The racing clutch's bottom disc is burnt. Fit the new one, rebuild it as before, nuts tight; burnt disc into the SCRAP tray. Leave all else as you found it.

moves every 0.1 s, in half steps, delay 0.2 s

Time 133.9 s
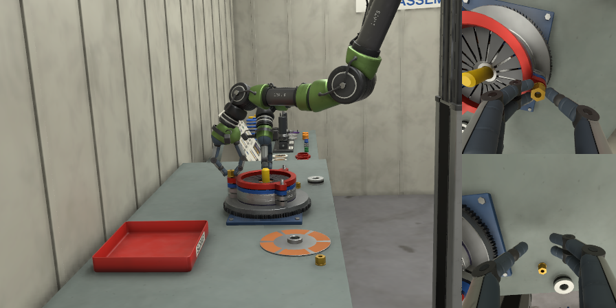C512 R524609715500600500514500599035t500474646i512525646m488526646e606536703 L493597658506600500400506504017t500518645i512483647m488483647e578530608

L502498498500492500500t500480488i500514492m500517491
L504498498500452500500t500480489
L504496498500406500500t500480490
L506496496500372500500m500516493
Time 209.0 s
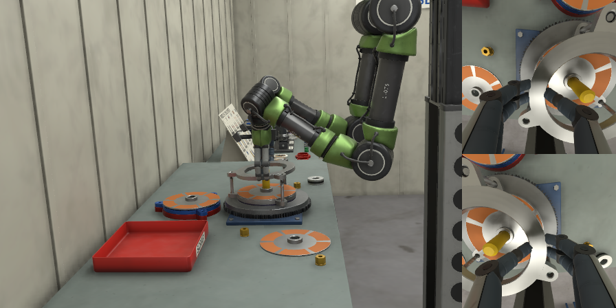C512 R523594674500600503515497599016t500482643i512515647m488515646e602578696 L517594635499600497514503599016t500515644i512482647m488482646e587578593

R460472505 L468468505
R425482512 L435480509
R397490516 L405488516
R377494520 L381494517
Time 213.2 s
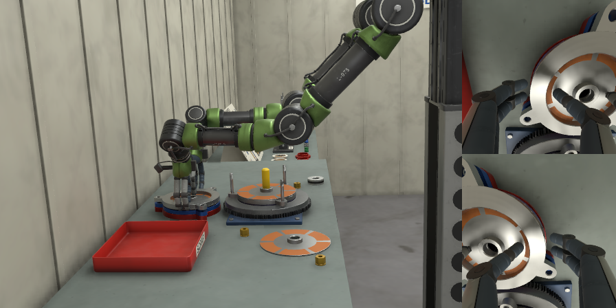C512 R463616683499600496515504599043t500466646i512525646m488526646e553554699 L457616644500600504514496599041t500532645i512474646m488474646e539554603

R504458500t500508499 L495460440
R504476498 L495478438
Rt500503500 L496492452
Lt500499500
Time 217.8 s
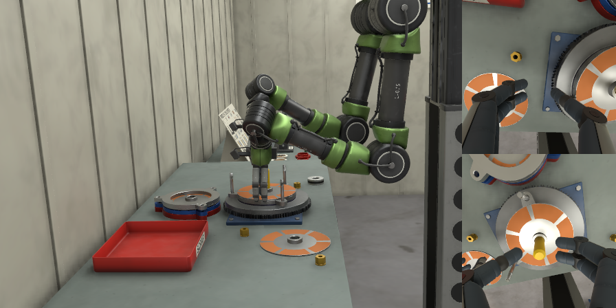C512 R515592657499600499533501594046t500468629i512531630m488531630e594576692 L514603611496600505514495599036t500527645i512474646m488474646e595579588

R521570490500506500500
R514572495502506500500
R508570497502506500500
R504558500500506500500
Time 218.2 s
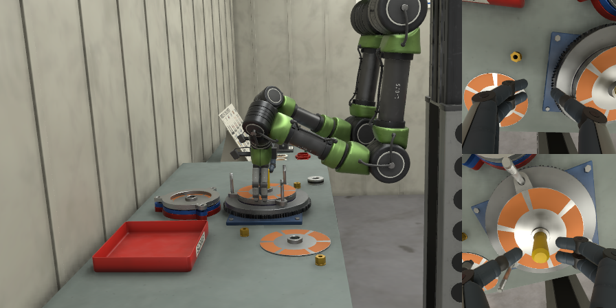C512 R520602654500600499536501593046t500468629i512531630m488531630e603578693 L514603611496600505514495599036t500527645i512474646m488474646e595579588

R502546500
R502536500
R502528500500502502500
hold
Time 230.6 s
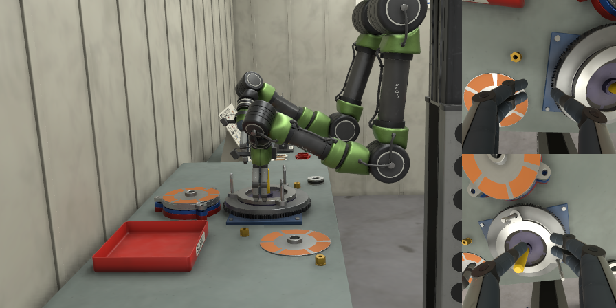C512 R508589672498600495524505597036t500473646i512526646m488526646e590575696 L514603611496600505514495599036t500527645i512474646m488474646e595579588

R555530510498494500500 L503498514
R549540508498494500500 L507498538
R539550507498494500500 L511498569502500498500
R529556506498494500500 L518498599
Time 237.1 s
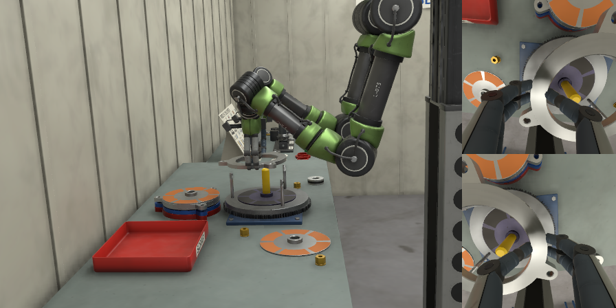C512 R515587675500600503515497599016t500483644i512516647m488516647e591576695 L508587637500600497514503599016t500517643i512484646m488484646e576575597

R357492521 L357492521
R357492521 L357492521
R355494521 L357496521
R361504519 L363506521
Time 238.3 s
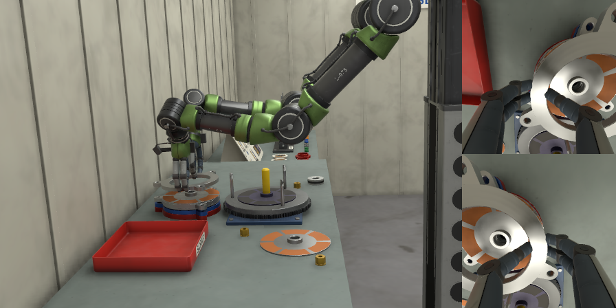C512 R463604683501600503514497599016t500483644i512516647m488516647e553554698 L457605644500600497514503599016t500517643i512484646m488484646e539554605

R504522504490500503500 L504522496510500499500
R504518504490500503500 L504518496510500499500
R504512504 L504510496
L504502498
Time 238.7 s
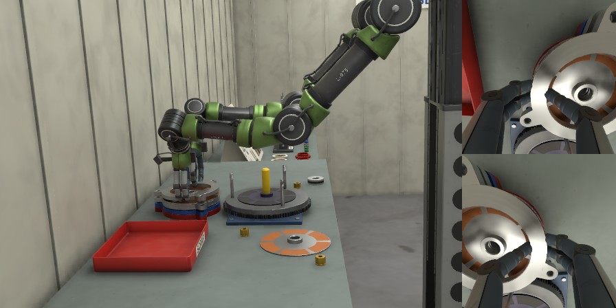C512 R463611683500600500515500599016t500482644i512516647m488515647e553555698 L457611644500600500514500599016t500517643i512484646m488484646e539554604

hold
L504496498502500500500
hold
hold
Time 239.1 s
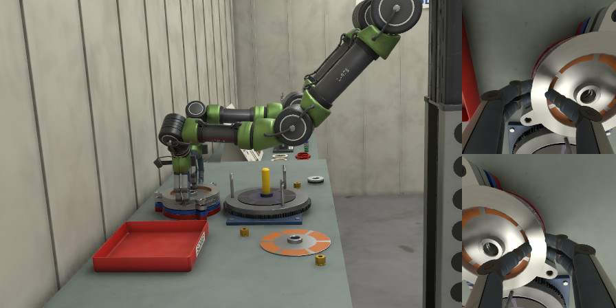C512 R463612683499600497515504599016t500482644i512515646m488515646e554555699 L458613644500600503514497599016t500517643i512484646m488484646e540555603

R504504500t500524489i500477489m500477489 L502500498t500478490i500519492m500520491
Rt500508497i500492497m500492497 Lt500492497i500507498m500507498
Rt500499500i500501500m500501500 Lt500501500i500499500m500499500
Rt500498500i500502500m500502500 Lt500502500i500498500m500498500
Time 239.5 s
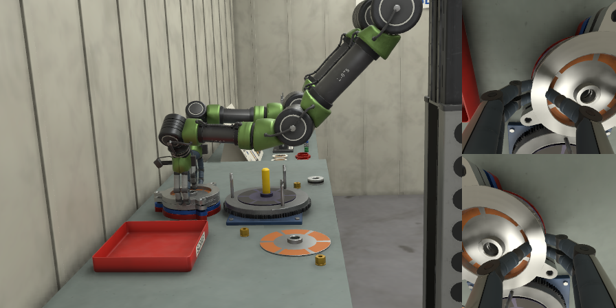C512 R463612683499600496515504599016t500482644i512515646m488515647e554555699 L458613643500600503514497599017t500518643i512484646m488484646e540555603

Rt500497500i500503500m500503500 Lt500502500i500497500m500497500
Rt500496500i500504500m500504500 Lt500503500i500496500m500496500
Rt500491501i500509500m500509500 Lt500507501i500493500m500493500
Rt500489502 L504500500t500509502i500493500
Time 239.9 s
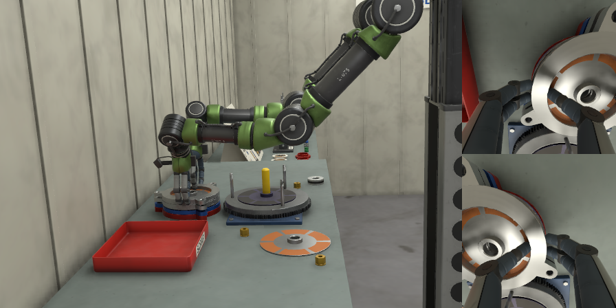C512 R463612683499600496515504599022t500479644i512518647m488518647e553555699 L457613643500600504514496599022t500521643i512482646m488481646e539554603

Rt500489502i500505500m500505500 Lt500510502m500495500
Rt500490502 Lt500509502
R504500500t500492501 L502498500t500507502
R504484500 L502484500t500506502
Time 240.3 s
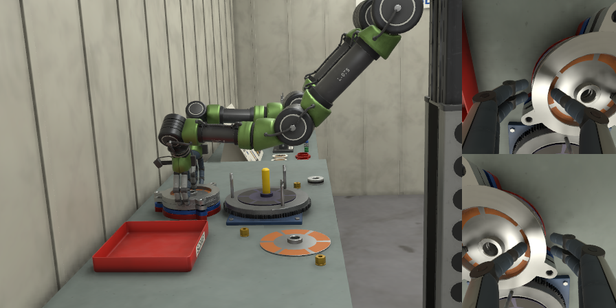C512 R463612683499600496515504599037t500471645i512526647m488526647e553555699 L458613643500600504514496599037t500528645i512475646m488475646e539554603

R504464504 L502466502
R506448522t500502500 L502450502t500499500
R509444543t500507500 L504444500t500494499
R513460559 L506456500t500493499
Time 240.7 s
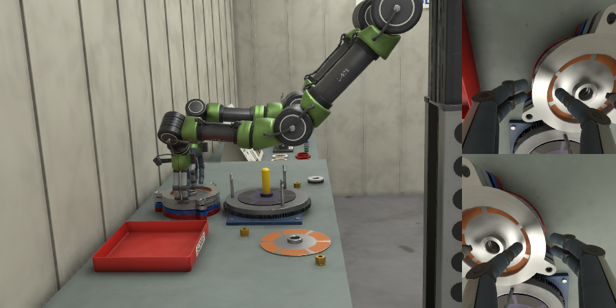C512 R463610683499600496515504599044t500465646i512526647m488526647e554555699 L457610643500600504514496599044t500535647i512474646m488474646e539554603

R513478561t500505500 L504474500
R510492547
hold
hold
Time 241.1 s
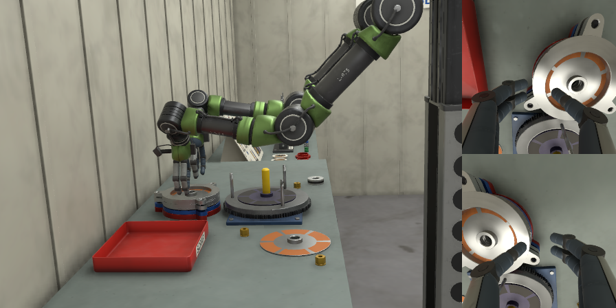C512 R465604692499600496515504599037t500472646i512526647m488526647e554555703 L458604643500600504514496599037t500528646i512474646m488474646e539555603

hold
hold
hold
hold
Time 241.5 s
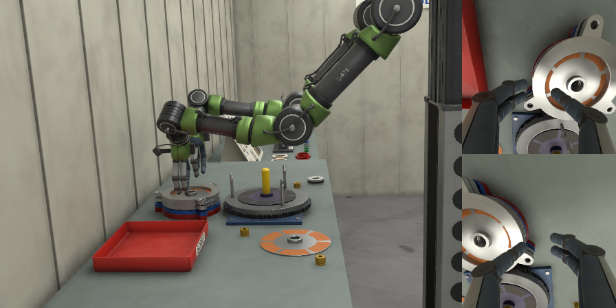C512 R465604694499600497515504599036t500472646i512526647m488526647e555555704 L458604643500600504514496599037t500528646i512474646m488474646e539554603

Lt500502501i500497501m500498501
Lt500513504i500486504m500486504
Lt500527504i500474504m500470504
Lt500540500i500461501m500459500
Lt500532497i500465497m500468497
Lt500522496i500477496m500479496
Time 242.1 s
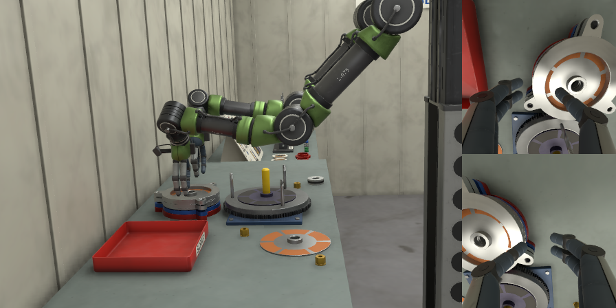C512 R465604694499600497515504599036t500472646i512526647m488526647e555555704 L458604643500600504514496599062t500540649i512462650m488461650e539554603

Lt500510497
hold
hold
R506486520500498500500 L506476500500498500500t500492499i500507499m500508499
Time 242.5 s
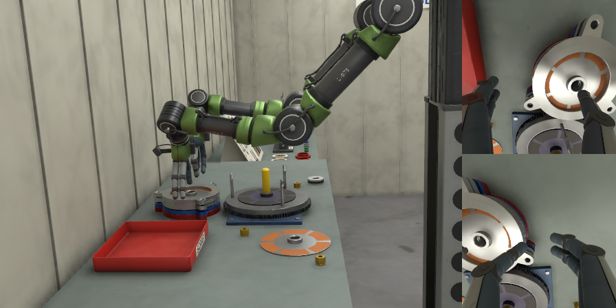C512 R465604694499600497515504599036t500472646i512526647m488526647e555555704 L458604643500600504514496599126t500574646i512428647m488427648e539554603

R507478542 L510454501t500488500i500511500m500512500
R511478563 L518438503500496500500t500489499i500511499m500510499
R514486573 L531436506500494500500t500489499i500511499m500510499
R511494557 L545444509498494500500t500489500i500511500m500510500
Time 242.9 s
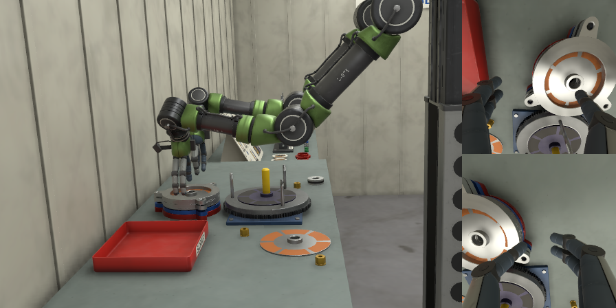C512 R465602698499600497514504599036t500472646i512526647m488526647e554555705 L458600643500600504513496599113t500566646i512436647m488436647e539555603

R507496534 L557454510498494500500t500487500i500512500m500511500
L567466511498494500500t500487500i500513500m500512500
L573480512500494500500t500488496i500512496m500511498
L577490512500494500500t500488490i500512490m500511493
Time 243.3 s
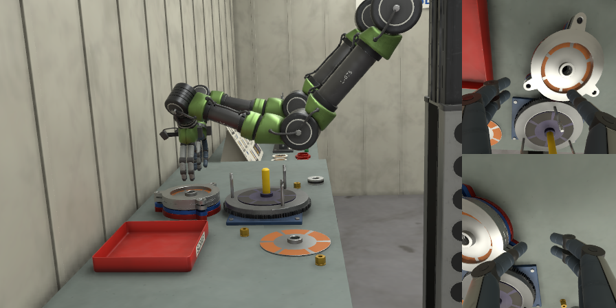C512 R467601706499600496514504599036t500472646i512526647m488526647e555555709 L465591645500600503510497599086t500552645i512449647m488448647e543558603

L577494514500494500500t500487485i500513485m500512487
L577498514500494498500t500492490i500507492m500509490
L577498514500494498500t500493498i500504499m500506498
L577500514498494498500t500498497i500501497m500501496
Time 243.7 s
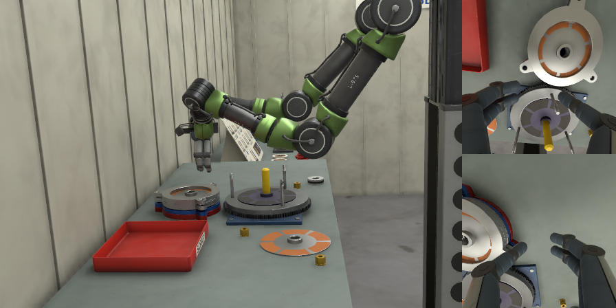C512 R467601707499600497514504599036t500472646i512526647m488526647e555555709 L477589647499600503507497600053t500535634i512466635m488464638e552564603

L577500514498494500500t500496498i500503498m500503499
L577500512498494500500t500487493i500510496m500510496
L579498512500494500500t500501499i500500498m500501497
L577498512500494500500t500504500
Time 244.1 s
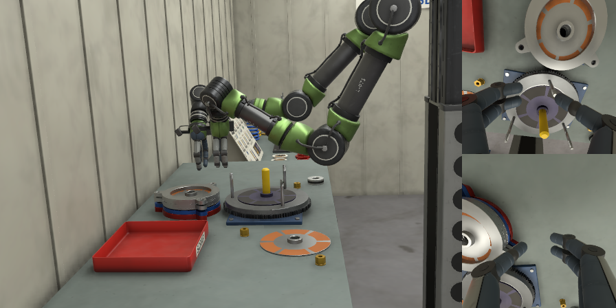C512 R467601707499600497514504599036t500472646i512526647m488526647e555555709 L489589650499600502503498600045t500530630i512469632m488468634e561569603

L577498514500494498500
L577500514500494498500m500498499
L577502514500494500500
L575510512500494500500
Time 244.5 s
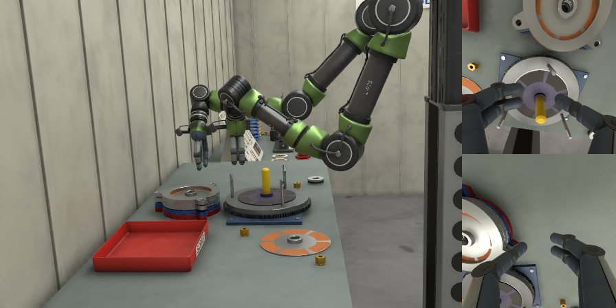C512 R467601707499600497514504599036t500472646i512526647m488526647e554555709 L501589652499600502500498600045t500531630i512470631m488469631e570573602

L573518512500494500500
L567530511498494500500
L559544509498494500500
L545556509500494498500
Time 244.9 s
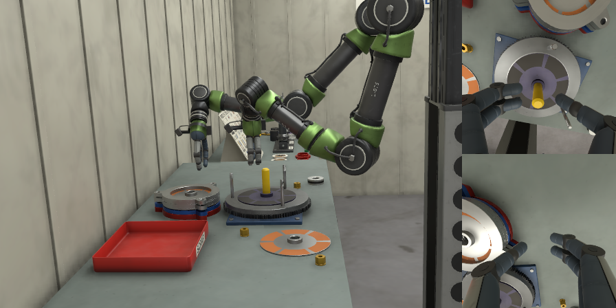C512 R467601707499600496514504599036t500472646i512526647m488526647e554555709 L513591654499600501497499600046t500532630i512469631m488469631e579576599

L533566505500492498500
L520572502
L510574499500494500500
L504574500500494502500
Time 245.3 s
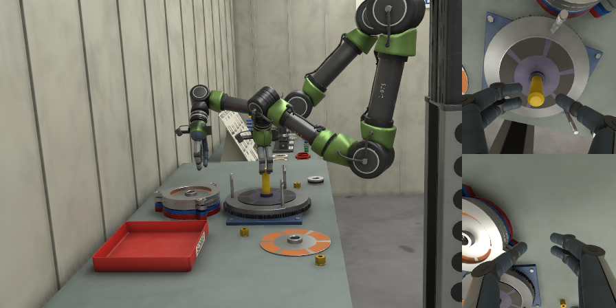C512 R467601707499600497514504599036t500472646i512526647m488526647e554555709 L519600656500600501493499600046t500532630i512469631m488469631e588578596

L504570500500494502500
L502558500500494502500
L502546498
L502536498500496500500
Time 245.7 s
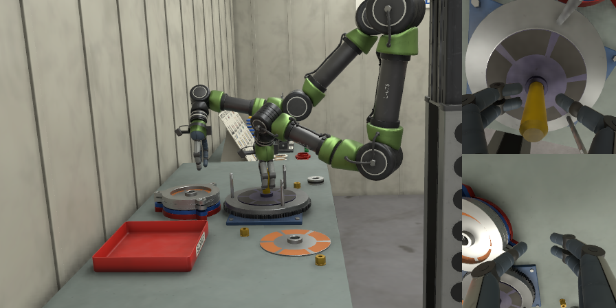C512 R467601707499600497514504599036t500472646i512526647m488526647e554555709 L520612656500600500490500599046t500532630i512469631m488469631e592579593

L502528498
L502518500
hold
L502506498
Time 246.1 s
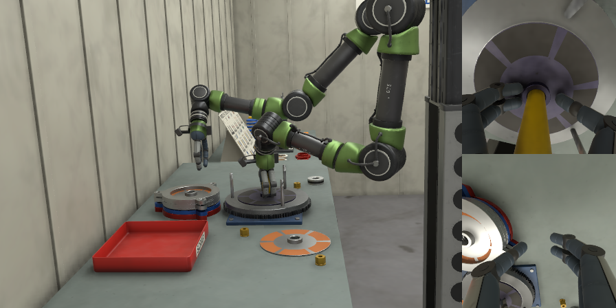C512 R467601707499600497514504599036t500472646i512526647m488526647e554555709 L520618656500600500488500599046t500531629i512469631m488469631e594579592

hold
Lt500502501
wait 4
R500498498
Lt500503502m500500501
hold
R502500498
hold
hold
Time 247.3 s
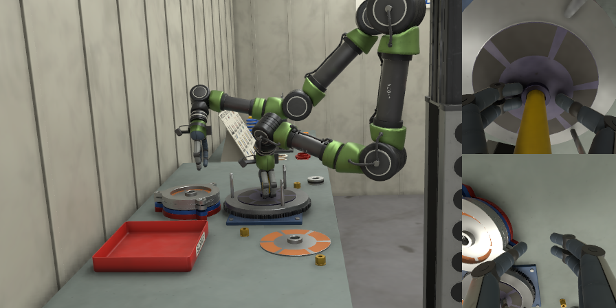C512 R467601706499600497514504599036t500472646i512526647m488526647e554554709 L520618656500600501488499599045t500531629i512469630m488469631e594579592

Lt500496501i500505500m500505500
hold
Lt500495500i500505500m500505500
Lt500495500i500499500m500500499
Lt500495500i500499500
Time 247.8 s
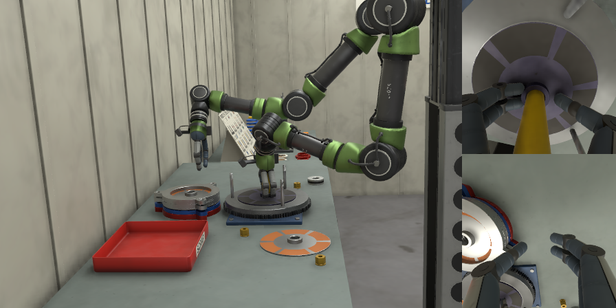C512 R467601706499600497514504599036t500472646i512526647m488526647e554554709 L520618656499600501488499599041t500529629i512472631m488472631e594579592

Lt500496501m500499500
Lt500496500
Lt500496500
Lt500496501
Lt500501501
Lt500493497i500507498m500507498
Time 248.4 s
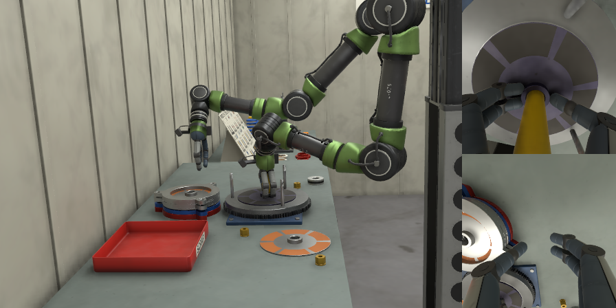C512 R467601706499600497514504599036t500472646i512526647m488526647e554554709 L520618656499600501487499599035t500523629i512471630m488471630e594579592

Lt500485491i500514495m500514495
Lt500479485i500519492m500519492
Lt500480486
L502500498t500479486i500518492
L502492498t500480487m500519492
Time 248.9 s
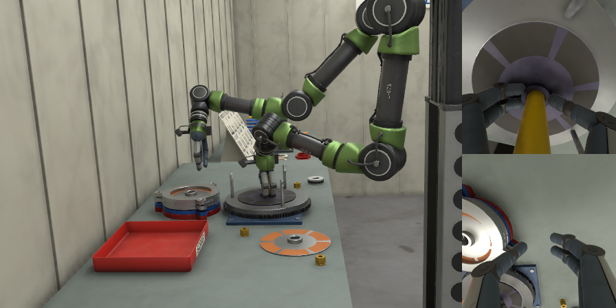C512 R467601706499600496514504599036t500472646i512526647m488526647e554554709 L520618656500600500487500599031t500520627i512473630m488473630e594579592

L502484500496500500500t500480488
L502474500492500499500
L502466500492500499500
L504456500494500498500
L504452498496500500500
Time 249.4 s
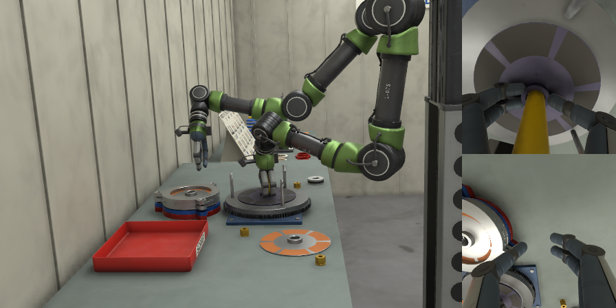C512 R466601706499600496514504599036t500472646i512526647m488526647e554555709 L520617656500600498488502599030t500520627i512473631m488473631e593579593

L502448498
L502446498
L502446498
L504446498t500481489i500519490m500520490
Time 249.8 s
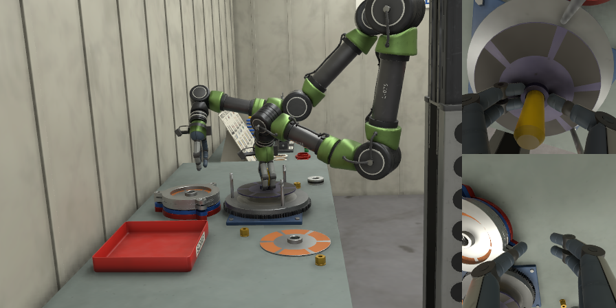C512 R467601706499600496514504599036t500472646i512526647m488526647e554555709 L520611656501600495488505599030t500519627i512473631m488472631e591579594

L504446498
L504444498
L502440498
L502442498
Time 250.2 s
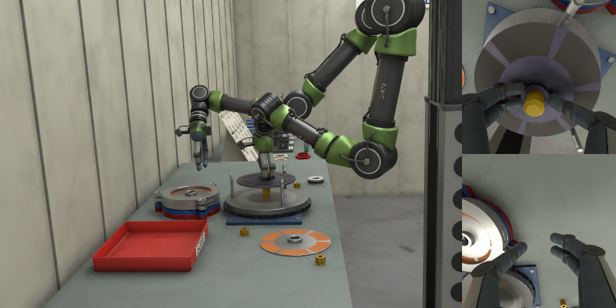C512 R467601706499600496514504599036t500472646i512526647m488526647e554555709 L520603656500600495488505599030t500519627i512473631m488473631e589578596

L502450498
L502456498
L500460496
L487466485
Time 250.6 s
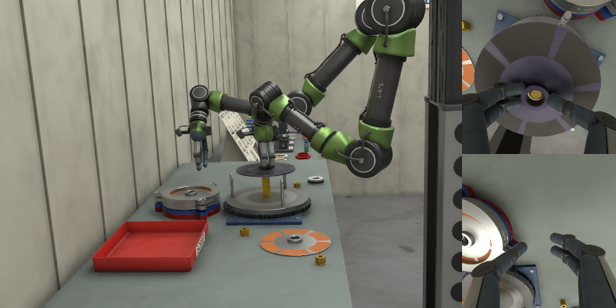C512 R467601706499600496514504599036t500472646i512526647m488526647e554555709 L520595655500600495488505599030t500519627i512473631m488473631e586578598

L467476468500498500500
L446486446500494500500
L426492426500492500500
L413494411500492500500t500482490
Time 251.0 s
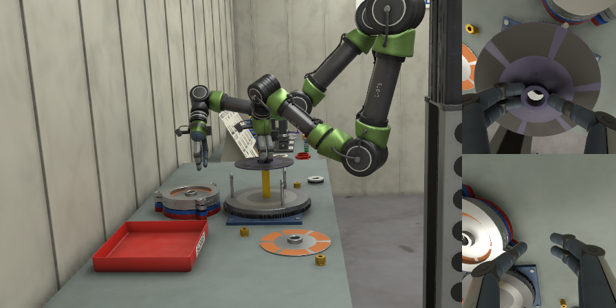C512 R467601706499600496514504599036t500472646i512526647m488526647e554555709 L518590654500600495487505599030t500519627i512473631m488473631e584577599

L404494403500490500500
L400494400498490500500
L398494400498490500500
L398494400498490502500
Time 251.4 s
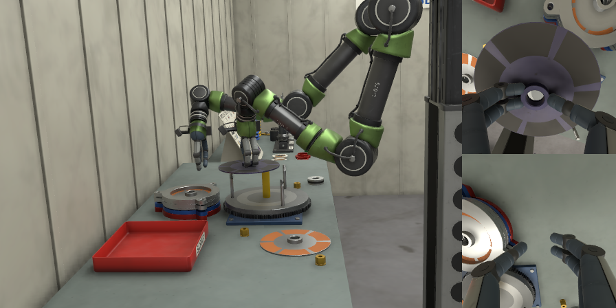C512 R467601706499600497514504599036t500472646i512526647m488526647e554555709 L505590641501600495483505598030t500520627i512473631m488473631e577576598

L398494398500490502500
L400494398500490502500
L400492398500490500500
L398492400498490500500
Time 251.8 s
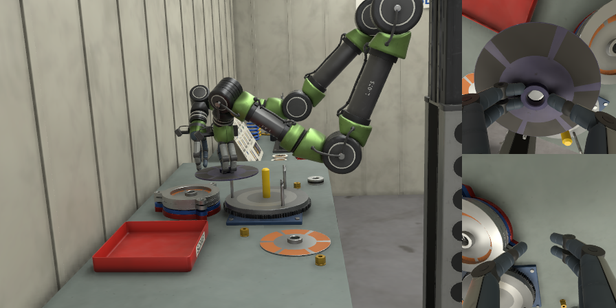C512 R467601706499600497514504599036t500472646i512526647m488526647e554555709 L488590625501600495477505597030t500520627i512473631m488473631e567573595

L398492400498490500500
L398494400498490502500
L398492400500490502500
L398492400500490502500t500482491i500520489m500520489
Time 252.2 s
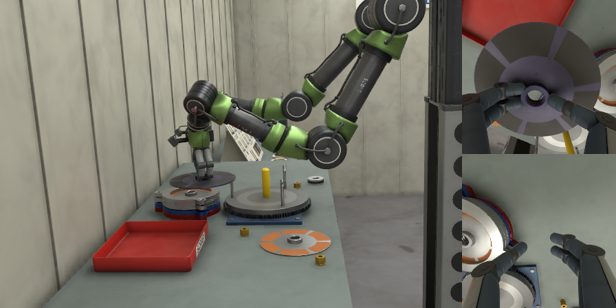C512 R467601706499600497514504599036t500472646i512526647m488526647e555555709 L472590609502600495472505596030t500520627i512473631m488473631e555567590

L398492400500490502500
L404506405498490502500
L413532415498490502500
L435562437
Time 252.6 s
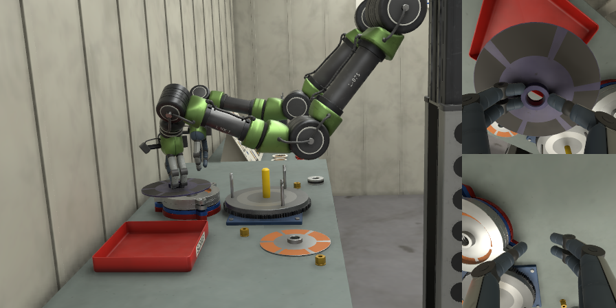C512 R467601706499600497514503599036t500472646i512526647m488526647e555555709 L455590592502600496467505594030t500520628i512473631m488473631e542559584

L461588463
L485594485
L498586496
L502562502
